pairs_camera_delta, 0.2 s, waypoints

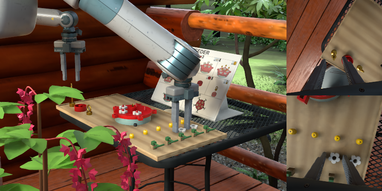R 145 122 1555, -1 96 27, 79 -16 60, 50. L -323 -80 1827, 0 96 27, 98 5 -19, 49. Camera 1292, 0 -96 -27

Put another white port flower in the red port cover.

R: position x=+0 y=+0 z=+0 rotation rx=+0.0 ry=+0.6 rz=-0.3 grip=-29
